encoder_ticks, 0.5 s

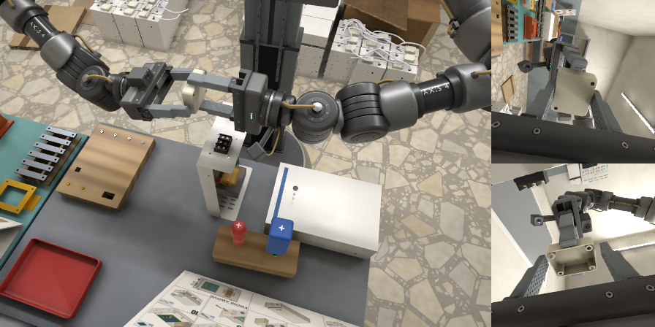R joints 70 47 -107 110 30 29 70, 478 -61 362, 6 97 25, -100 7 0, 80. L joints 77 34 -99 108 6 20 -17, 479 -49 367, -7 -100 -1, 0 -1 100, 53. Torso joints 882. Base. Camera 849 121 794, -50 -11 -86, -22 98 0
2840,2578,831,3302,2388,2381,2849,80,2920,2432,919,3272,2118,2276,1854,53,882,0,0,2048

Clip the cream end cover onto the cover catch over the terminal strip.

2857,2651,815,3274,2343,2470,2847,40,3031,2445,886,3295,1980,2238,1896,43,882,0,0,2048
